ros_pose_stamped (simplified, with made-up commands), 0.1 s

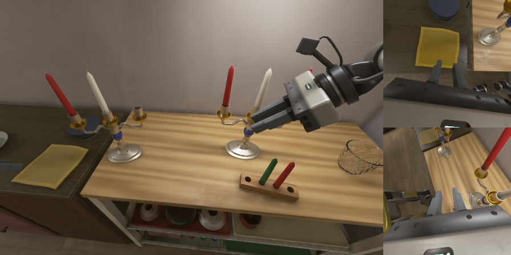R 371 -174 258, 24 66 -72, 94 -34 0, 26. L 400 455 125, 53 -20 -83, -34 -94 1, 26. Base. Head -5 43. Camera 123 -7 482, 73 -6 -68, -8 -100 0
right_pose: {position: {x: 0.3708, y: -0.1738, z: 0.2583}, orientation: {x: -0.757, y: -0.534, z: -0.309, w: 0.217}}
right_gripper: {position: 0.0259}
left_pose: {position: {x: 0.3995, y: 0.4553, z: 0.1245}, orientation: {x: 0.941, y: -0.166, z: 0.291, w: 0.054}}
left_gripper: {position: 0.0265}
base: {forward: 0.0000, left: 0.0000, turn_left: 0.000}
head: {pan: -0.083, tilt: 0.745}

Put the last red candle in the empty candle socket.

right_pose: {position: {x: 0.3552, y: -0.2175, z: 0.2286}, orientation: {x: -0.752, y: -0.543, z: -0.304, w: 0.217}}
left_pose: {position: {x: 0.3994, y: 0.4553, z: 0.1245}, orientation: {x: 0.941, y: -0.166, z: 0.290, w: 0.054}}
base: {forward: 0.0000, left: 0.0001, turn_left: 0.000}
